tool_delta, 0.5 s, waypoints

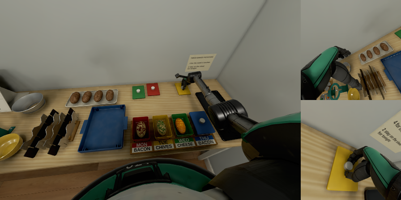R 279 582 621, 0 100 0, 17 0 99, 29, tips 15 25 125, 24 71 125, 6 67 126, -10 40 66, -21 39 60. L -483 124 271, 0 100 -1, 21 -1 -98, 96, tips 15 12 123, 21 -106 124, 4 -106 125, -13 -107 122, -28 -104 102. Base. Head -12 50. Camera 609, 0 77 64, 100 0 0

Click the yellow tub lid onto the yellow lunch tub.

R500500502500500500479t500515496i500495499m500495497r500500498l500500498 L500500500 B500500500
